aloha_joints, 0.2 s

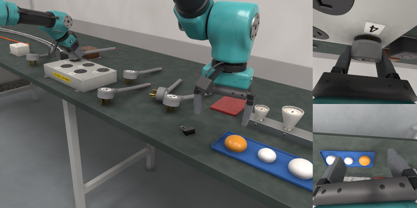R joints 20 22 102 -24 51 -6, 524 -542 163, 0 0 -100, 0 100 0, 94. L joints -1 72 32 -13 41 -13, 960 261 87, 58 -15 -80, 25 97 0, 57. Camera -27 -646 432, 82 39 -43, 45 -89 3
[-0.014, 1.251, 0.567, -0.224, 0.709, -0.228, 0.61, 0.356, 0.390, 1.778, -0.424, 0.892, -0.102, 1.00]

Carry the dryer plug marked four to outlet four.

[-0.012, 1.260, 0.555, -0.215, 0.712, -0.234, 0.50, 0.356, 0.391, 1.777, -0.424, 0.892, -0.102, 1.00]
